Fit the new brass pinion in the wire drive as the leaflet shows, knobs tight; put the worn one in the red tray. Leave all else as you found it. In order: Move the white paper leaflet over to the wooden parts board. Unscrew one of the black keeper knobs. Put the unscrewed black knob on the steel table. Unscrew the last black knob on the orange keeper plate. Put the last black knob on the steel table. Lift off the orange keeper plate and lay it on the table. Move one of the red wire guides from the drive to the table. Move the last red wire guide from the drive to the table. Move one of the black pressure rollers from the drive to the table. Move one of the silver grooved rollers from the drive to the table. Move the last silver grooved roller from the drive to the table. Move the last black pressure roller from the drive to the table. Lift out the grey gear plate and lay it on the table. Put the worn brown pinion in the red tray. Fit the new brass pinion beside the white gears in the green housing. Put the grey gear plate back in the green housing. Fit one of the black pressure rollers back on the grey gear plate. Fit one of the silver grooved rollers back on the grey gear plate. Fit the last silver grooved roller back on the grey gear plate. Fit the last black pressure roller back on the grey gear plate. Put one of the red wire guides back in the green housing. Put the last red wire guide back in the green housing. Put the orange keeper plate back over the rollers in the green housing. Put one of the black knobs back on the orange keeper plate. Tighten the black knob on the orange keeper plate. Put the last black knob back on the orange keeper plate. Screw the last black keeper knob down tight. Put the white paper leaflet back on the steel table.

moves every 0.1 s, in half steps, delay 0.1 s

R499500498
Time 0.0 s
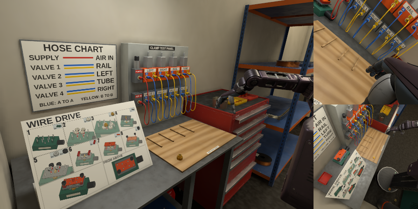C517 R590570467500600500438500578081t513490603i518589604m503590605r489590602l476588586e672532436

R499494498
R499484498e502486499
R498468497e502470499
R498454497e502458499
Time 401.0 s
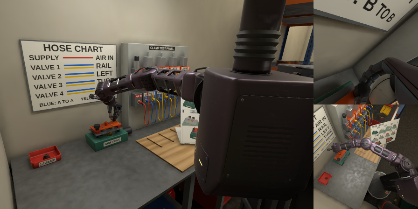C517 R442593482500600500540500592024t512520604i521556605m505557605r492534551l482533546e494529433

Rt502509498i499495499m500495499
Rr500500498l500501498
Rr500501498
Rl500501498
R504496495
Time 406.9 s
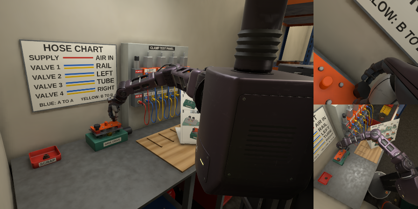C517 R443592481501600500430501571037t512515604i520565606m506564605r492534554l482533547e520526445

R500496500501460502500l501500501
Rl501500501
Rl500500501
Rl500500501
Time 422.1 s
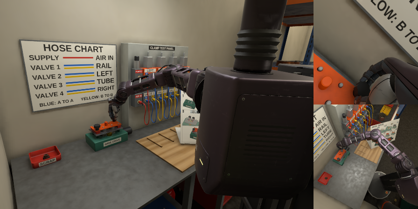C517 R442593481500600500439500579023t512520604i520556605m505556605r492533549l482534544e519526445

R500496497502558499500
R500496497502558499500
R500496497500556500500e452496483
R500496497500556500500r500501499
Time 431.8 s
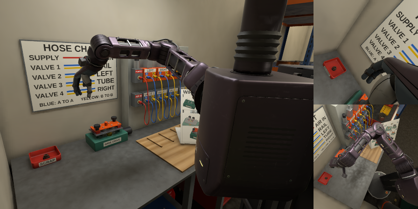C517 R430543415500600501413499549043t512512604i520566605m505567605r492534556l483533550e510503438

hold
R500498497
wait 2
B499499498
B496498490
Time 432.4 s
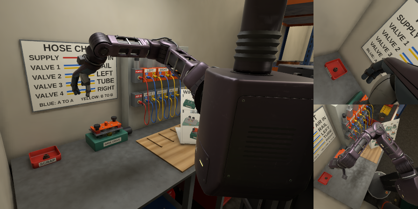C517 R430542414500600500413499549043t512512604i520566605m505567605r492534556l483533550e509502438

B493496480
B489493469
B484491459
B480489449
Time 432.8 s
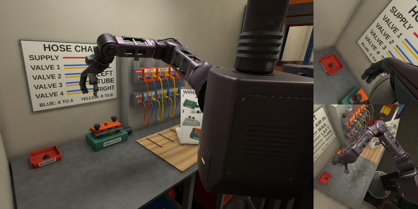C517 R437542422500600501416500554043t512512604i520566605m505567605r492534556l483533550e518502442

B478488441
B476487435
B473486429
B471485425
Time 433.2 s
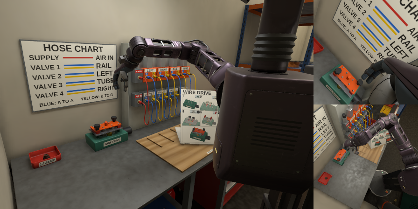C517 R465542446500600500426499567043t512512604i520566605m505567605r492534556l483533550e548502450

B470484422
B470484421
B470485421
B471485423
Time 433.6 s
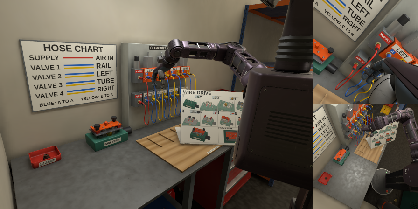C517 R508542469500600500444500583043t512512604i520566605m505567605r492534556l483533550e590502454

R498498494500500500500 B472485425
B474486432
B476487438
B479489444
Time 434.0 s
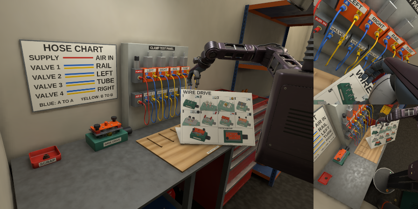C517 R554542480500600500464500593043t512512604i520566605m505567605r492534556l483533550e630502448

B482491452
B486492463
R494500499 B490494473
B494496483
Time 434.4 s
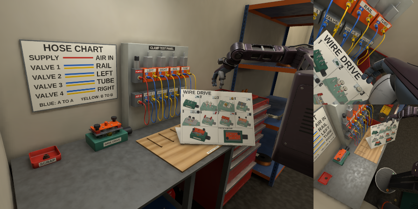C517 R584542482500600500478499597043t512512604i520566605m505567605r492534556l483533550e654502439

hold
hold
R497500502t501501500i500499500m500499500 B500500500
R497502512500502500500t501504500i500498500m500498500
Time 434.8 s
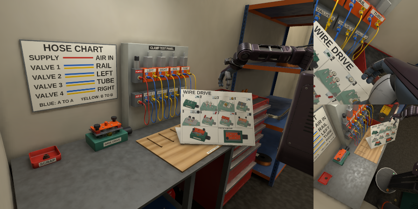C517 R590542482500600500481500598043t512512604i520566605m505567605r492534556l483533550e659502437

R497506527500506500500t501513499i499494499m500494499r500500498l500501499
R493510545500512500500t500505500i500497500m500498500r500500499l500501500
R489512558500514500500t501514498i499492499m500493499r500500498l500500499
R487512557500514500500t500495501i500501501m500501501r500500501l500500501
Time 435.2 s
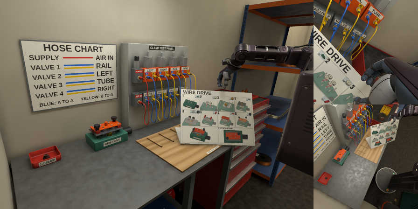C517 R590543488500600500485500599030t513520604i519562605m505563605r492534555l482533549e657502439

R490510550502512499500i500502500
R493506535502508499500l500500501
R497502522502506499500m500501500
R497500510
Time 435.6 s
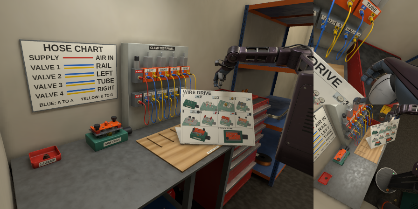C517 R588545498500600500493501600034t513516605i520563605m505563606r492534555l482533550e649502441

hold
hold
hold
R500514497t500506500i500496500m500495500
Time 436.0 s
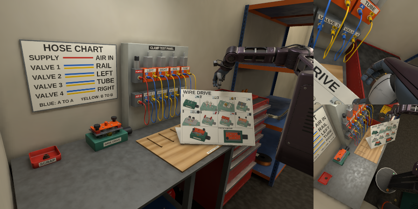C517 R587546500501600500494500600036t513515605i520563605m505563605r492534556l482533550e648502442

R500530497
R500544493t500506500i500496500m500495500e504512502
R500546490t500501500m500499500e504510502
R499538488t500508498i500497500m500496499r500500499l500500499
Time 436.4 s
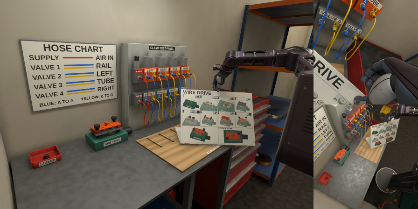C517 R588552499501600500494500600026t513521605i520559605m505559605r492534556l482533550e648503442

R498524491t500501500m500498500r499500500l500499500
R498512494t500510497i500496499m500495498r500500499l500500499
R499504496t500498500i500501500m500501500r500500501l500500501
Ri500500501m500501500
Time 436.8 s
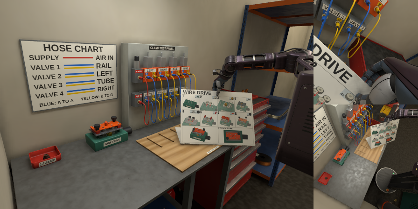C517 R587557498500600500494500600017t513526604i520556605m505555604r492533555l482533550e649505443

Rt500495501i500501501m500502501
hold
Rt500503501i500494500m500496501
Rm500495500
Rt500505500i500494500m500495500
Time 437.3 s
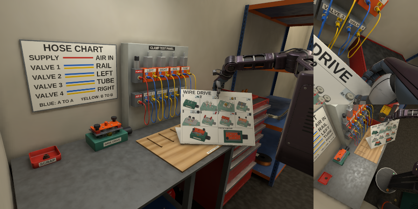C517 R588557498500600500494500600021t513522604i520556606m505556605r492534556l482533551e649505443

Rt500505500i500493500m500494500
Rt500501500i500494500m500495500
Ri500493500m500495500
Ri500494499m500494499
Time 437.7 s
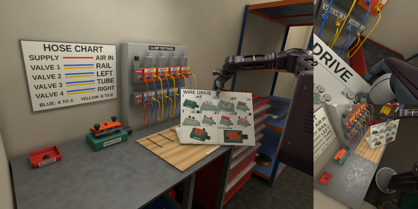C517 R588557498501600500494500600009t513527605i520548606m505549606r492534556l482533551e649505442

Ri500495499m500494499
Rt500504499m500499500l500500499
Rt501512497i499496499m499498499r500500498
R500496493t501513496i499495498m499499498l501500498
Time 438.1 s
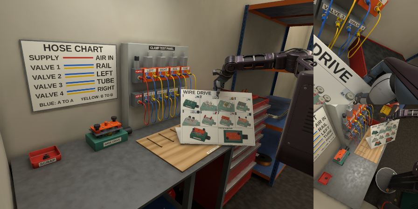C517 R588557498500600500494500600005t513525605i520543606m505543605r492534556l482533550e649505442

R499492486t501514496i498493498m500496498r500500497l501500498
R500486477t501513496i498491496
R502480466t501514496m500496499r500500498l500500498
R502476456t501515495i497491496m499496498r500500498l500500498
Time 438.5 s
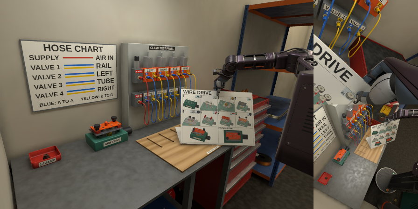C517 R588556496501600500494500600002t513528604i520543606m505542604r492533553l482533548e650505442

R502474449t501517494m499496497r500500498
R503474443t502518494i497492497m499495497r500500498l500500498
R503476438e522484486
R503478438t502518493i497490496m500493497r500500498l501501498e516478485
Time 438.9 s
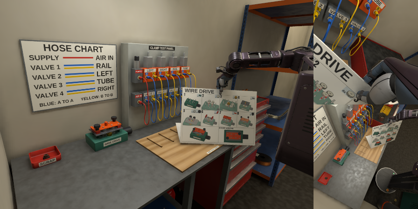C517 R588552487500600500494500600000t513530604i520541605m504542604r492533551l482533546e654503440

R501482442e514474485
R501480452e509472486
R500476463i497490495m499493496r500501498l500501499e506472485
R498470474
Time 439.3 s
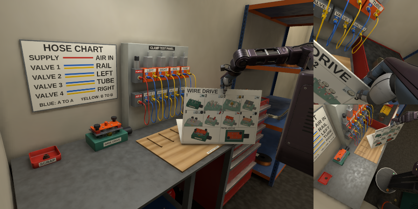C517 R589548476500600500494500600000t513531604i520541605m505542604r492533549l483534544e657499437

R495466484
R489468486e493472490
R478474481e484466492
R467480472500496500500t503520492i495493497m501492495r499501499l500500499e476468495
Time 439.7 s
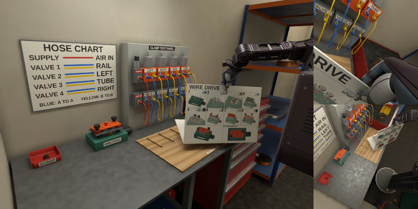C517 R588543473500600500494500600000t512530605i522539604m503542604r492534548l482535544e657494435

R455486463500494500500e470472497
R448492457500492500500e460462493
R440496450500490500500e451460491
R431496441500486500500t503518493i498489495r500501500e444464495
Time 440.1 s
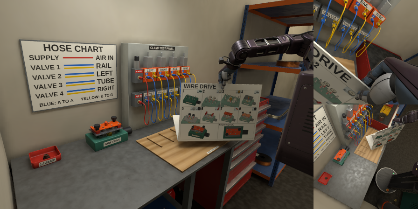C517 R581540467501600500491500600000t512530604i519541605m503541603r491535547l482535543e650487434

R422496436500484500500e438470497
R414498432498480501500m502495497e430474497
R410498430498478501500e424478494
R411498434500480500500e424482492
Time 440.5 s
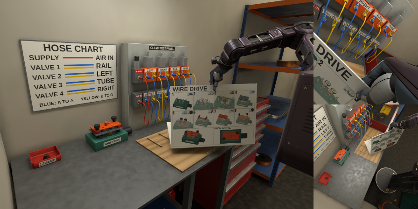C517 R566540455501600500480500598000t513530604i520541605m503540603r491536547l482535543e637480433

R414498442500482500500e424486492
R417498452501482502500e428492491
R421496461500484503500e433496490
R427496469500486503500e439500488
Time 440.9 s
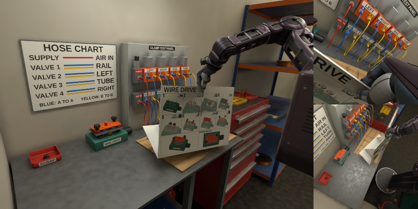C517 R549540443501600500467500595000t513530604i520540605m507542604r491536547l482535543e621477431

R434496475500488500500i497492496m498492496
R440498477500490500500
R449498478500492500500
R456496481501494502500
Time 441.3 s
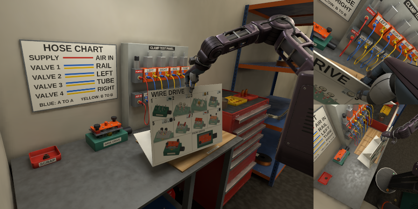C517 R535540438501600500459501591000t513530604i521540605m507542604r491536547l482535543e609478429

R464496485501496502500
R472498486501496502500
R480498490
R487496492t503519493m497491495
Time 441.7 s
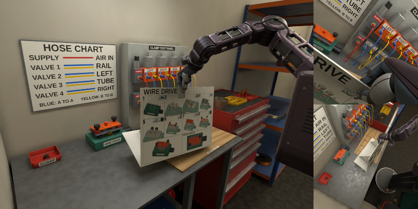C517 R528540436501600500456500590000t513530604i521540605m507542604r491536547l482535543e603479428

hold
R499498496
hold
hold
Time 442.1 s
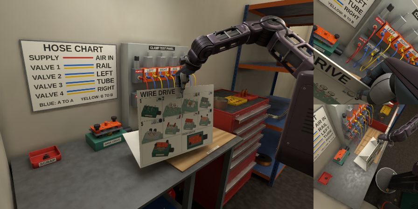C517 R526540435500600500456500590000t512530605i521540605m503542604r491536547l482535543e601479427

hold
hold
hold
R502496496
